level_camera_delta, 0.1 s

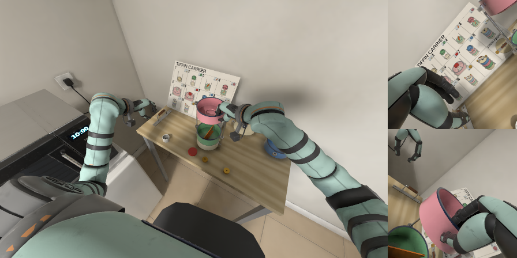R 97 359 368, -17 92 35, -48 -38 79, 0, tips 13 33 103, 18 42 104, 3 43 105. L -200 403 445, 16 95 26, -51 31 -81, 25, tips 13 -20 104, 17 -58 105, 3 -58 105. Base. Head 20 47. Camera 593, -1 75 66, 100 1 0

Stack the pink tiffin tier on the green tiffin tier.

R501504500500503501500t502529483i498479488m501486491 L500500500500500500501t500500500i500500500m500500500 B500500500 E500500
